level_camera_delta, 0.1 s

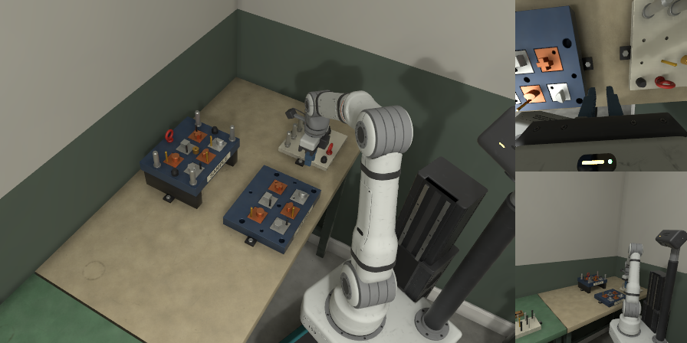R 205 1042 1004, 0 100 -1, 49 1 87, 18. Base. Camera 1142, 3 74 67, 100 -4 0

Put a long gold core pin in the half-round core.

R516503551501500500500 B500500500
